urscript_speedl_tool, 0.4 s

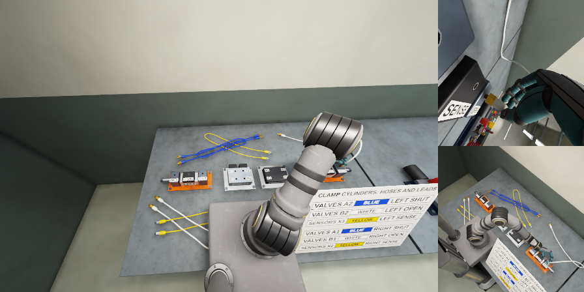R 579 590 339, 82 40 -41, 45 -1 89, 6, tips 8 29 104, 19 50 104, 6 46 106. Base. Camera 1543, 0 81 59, 100 0 0

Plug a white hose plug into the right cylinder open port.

speedl(in_tool([0.006, 0.000, 0.002, 0.00, 0.00, 0.00]), a=5)
rq_move(255)
set_thumb([0.000, 0.011, -0.003])
set_index([0.000, -0.003, 0.000])
set_middle([-0.002, -0.006, -0.002])
set_base([0.000, 0.000, 0.000])
